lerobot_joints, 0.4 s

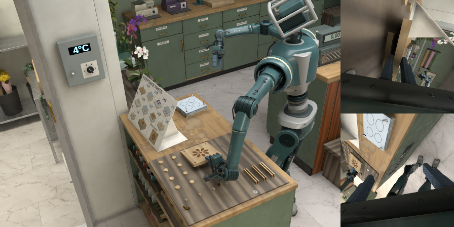R joints 92 34 -95 74 -54 74 -160, 526 -94 1069, -16 55 -82, 19 -80 -57, 110. L joints 20 94 -108 70 53 83 -70, 216 578 911, 81 -48 -33, 28 -18 94, 17. Torso joints 474. Base. Camera -448 1700 2034, 52 -67 -54, -82 -57 -9
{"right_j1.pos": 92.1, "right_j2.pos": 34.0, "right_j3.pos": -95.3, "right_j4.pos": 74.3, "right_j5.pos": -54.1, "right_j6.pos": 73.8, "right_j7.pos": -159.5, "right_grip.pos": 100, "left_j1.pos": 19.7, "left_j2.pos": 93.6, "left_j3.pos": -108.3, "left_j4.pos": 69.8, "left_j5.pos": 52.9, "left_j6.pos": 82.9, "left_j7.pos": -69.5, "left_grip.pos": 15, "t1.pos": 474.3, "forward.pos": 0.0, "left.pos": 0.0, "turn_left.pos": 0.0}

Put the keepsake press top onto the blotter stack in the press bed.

{"right_j1.pos": 92.1, "right_j2.pos": 34.0, "right_j3.pos": -95.3, "right_j4.pos": 74.4, "right_j5.pos": -54.1, "right_j6.pos": 73.8, "right_j7.pos": -159.5, "right_grip.pos": 100, "left_j1.pos": 18.8, "left_j2.pos": 91.8, "left_j3.pos": -109.8, "left_j4.pos": 66.9, "left_j5.pos": 55.7, "left_j6.pos": 89.9, "left_j7.pos": -70.1, "left_grip.pos": 0, "t1.pos": 474.1, "forward.pos": 0.0, "left.pos": -0.2, "turn_left.pos": 0.0}
